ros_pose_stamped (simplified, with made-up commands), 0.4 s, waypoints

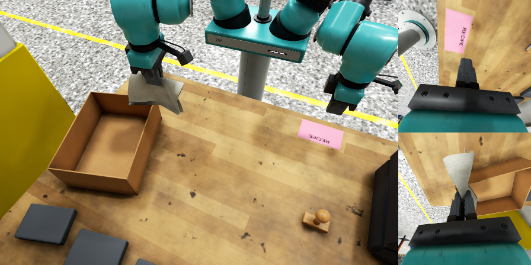R 779 -105 239, 0 0 -100, 99 13 0, 6. L 641 343 153, 0 0 -100, 100 1 0, 0. Camera 1165 209 671, -51 -27 -82, -39 92 -5
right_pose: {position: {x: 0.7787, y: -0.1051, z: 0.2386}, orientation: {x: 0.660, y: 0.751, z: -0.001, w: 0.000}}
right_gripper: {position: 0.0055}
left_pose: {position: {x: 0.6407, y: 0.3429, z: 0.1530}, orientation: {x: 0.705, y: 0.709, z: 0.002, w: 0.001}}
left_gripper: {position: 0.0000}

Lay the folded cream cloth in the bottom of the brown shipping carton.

right_pose: {position: {x: 0.7940, y: -0.2234, z: 0.2299}, orientation: {x: 0.618, y: 0.786, z: -0.001, w: -0.002}}
right_gripper: {position: 0.0044}
left_pose: {position: {x: 0.6410, y: 0.3428, z: 0.1530}, orientation: {x: 0.705, y: 0.709, z: 0.002, w: 0.001}}
left_gripper: {position: 0.0002}
